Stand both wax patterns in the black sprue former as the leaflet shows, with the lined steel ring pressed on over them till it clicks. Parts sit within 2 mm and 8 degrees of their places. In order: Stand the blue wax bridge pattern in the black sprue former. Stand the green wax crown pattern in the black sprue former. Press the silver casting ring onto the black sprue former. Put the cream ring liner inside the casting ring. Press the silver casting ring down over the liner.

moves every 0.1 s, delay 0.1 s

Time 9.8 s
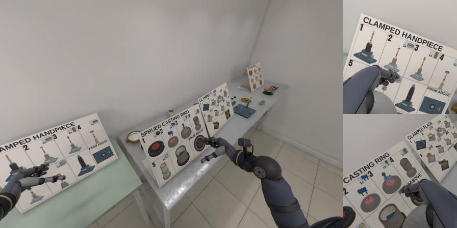C536 R533615338419555521526502596096t515488623i521606624m504606625r487607622l472604602e588634241 L382618313537559572591493459096t515512623i521394624m504394625r487393622l472396602e413638209 E485536

hold
R500498500 L500498500
R500493500e500493500 L500493500e500493500
R500487500e500485499 L500486500e501486499
R500481500e500480499 L500480500e500480500
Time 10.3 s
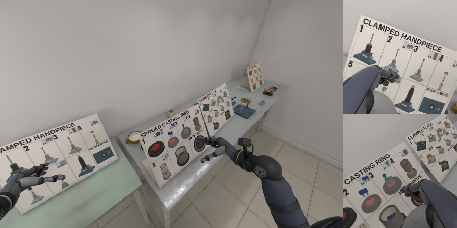C536 R533615338419555521526502596096t515488623i521606624m504606625r487607622l472604602e588634241 L383618313537559572591493459096t515512623i521394624m504394625r487393622l472396602e413638209 E485536

R500476499e501479502 L500476499e498479501
R500474500e501479504 L500475500e497479502
R500477500e500480502 L500478500e499479501
R500480500e500480500 L500480500e500480500
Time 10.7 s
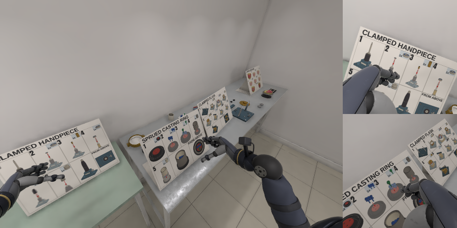C536 R533614338419555521526502596096t515488623i521606624m504606625r487607622l472604602e588635242 L382617313537559572591493459096t515512623i521394624m504394625r487393622l472396602e412639210 E485536

R500480500e500480500 L500480500e500480500
R500480500e500480500 L500480500e500480500
R500480500e500480500 L500480500e500480500
R500481500e500480499 L500480500e500480500
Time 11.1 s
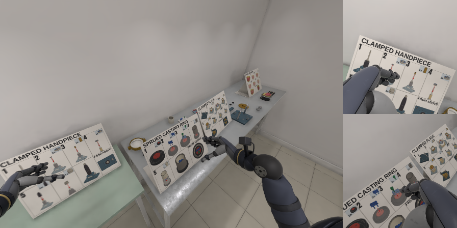C536 R533614338419555521526502596096t515488623i521606624m504606625r487607622l472604602e588635242 L382617313537559572591493459096t515512623i521394624m504394625r487393622l472396602e412639210 E485536

R500480500e500480500 L500480500e500480500
R500480500e500480500 L500480500e500480500
R500480500e500480500 L500480500e501480500
R500480500e500480499 L500481500e501480499
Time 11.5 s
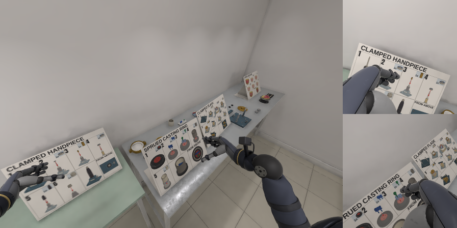C536 R533614338419555521526502596096t515488623i521606624m504606625r487607622l472604602e588635242 L382617313537559572591493459096t515512623i521394624m504394625r487393622l472396602e412639210 E485536

R500483500e499480497 L500484500e503480498
R500489500e498483495 L500489500e504484497
hold
hold
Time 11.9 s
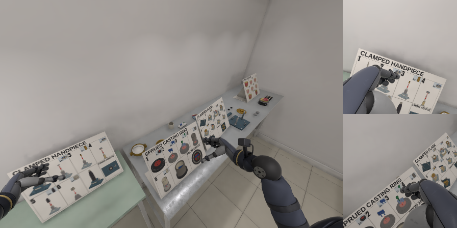C536 R533616338419555521526502597096t515488623i521606624m504606625r487607622l472604602e588634241 L382619313537559572591493459096t515512623i521394624m504394625r487393622l472396602e413638209 E485536

hold
hold
hold
hold
B500500496
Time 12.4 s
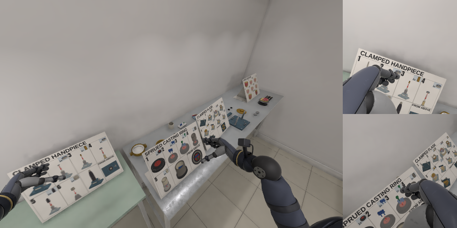C536 R533616338419555521526502596096t515488623i521606624m504606625r487607622l472604602e588634241 L382618313537559572591493459096t515512623i521394624m504394625r487393622l472396602e413638209 E485536

B500500489
B500500481
B500500474
R502500500 B500500468
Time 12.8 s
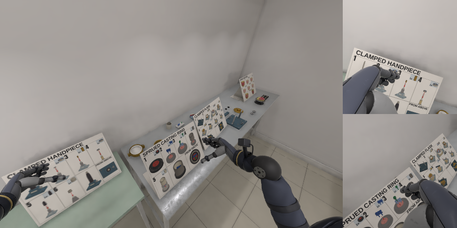C536 R533615338419555521526502596096t515488623i521606624m504606625r487607622l472604602e588634241 L383618313537559572591493459096t515512623i521394624m504394625r487393622l472396602e413638209 E485536

L501500500 B500500461
L501500500 B500500455
B500500449
L501499501 B500500444
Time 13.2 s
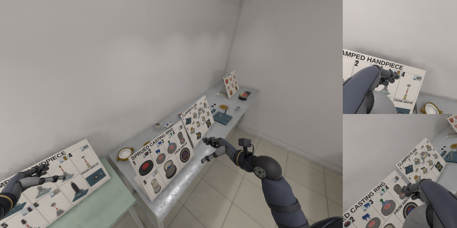C536 R533615338419555521526502596096t515488623i521606624m504606625r487607622l472604602e588634241 L383618313537559572591493459096t515512623i521394624m504394625r487393622l472396602e413638209 E485536

B500500438
B500500434
R501500499 B500500430
B500500426
